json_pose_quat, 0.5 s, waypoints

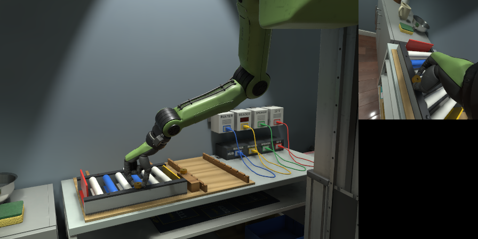R 348 -393 77, 0 0 -100, 84 -55 0, 10, tips 14 30 124, 16 64 125, 7 45 69, -10 42 61. Base. Camera 438 504 437, -24 -95 -18, -97 25 -3
{"arm": {"position": [0.348, -0.393, 0.077], "rotation": [0.000, -0.880, -0.474, 0.001], "gripper": 0.010, "thumb": [0.014, 0.030, 0.124], "index": [0.016, 0.064, 0.125], "middle": [0.007, 0.045, 0.069], "ring": [-0.010, 0.042, 0.061]}, "base": [0.000, 0.000, 0.000]}

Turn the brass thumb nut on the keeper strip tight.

{"arm": {"position": [0.348, -0.392, 0.077], "rotation": [0.000, -0.881, -0.474, 0.001], "gripper": 0.016, "thumb": [0.006, 0.026, 0.124], "index": [0.024, 0.068, 0.125], "middle": [0.007, 0.045, 0.068]}}
